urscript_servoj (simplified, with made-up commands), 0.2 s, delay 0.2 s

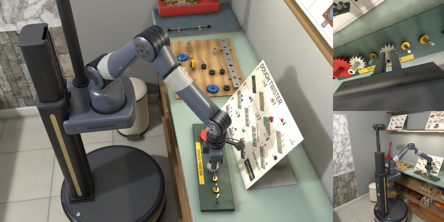R joints 45 53 69 0 59 -36, 444 -385 58, 0 1 -100, -16 -99 -1, 15. Torso joints 503. Base. Camera 192 -1176 1162, 7 70 -71, 99 -12 -2
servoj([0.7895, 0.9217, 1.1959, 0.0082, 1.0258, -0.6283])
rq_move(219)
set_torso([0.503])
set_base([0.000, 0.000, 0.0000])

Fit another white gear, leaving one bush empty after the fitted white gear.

servoj([0.7892, 0.9252, 1.1923, 0.0079, 1.0266, -0.6279])
rq_move(196)
set_base([0.000, 0.000, 0.0001])
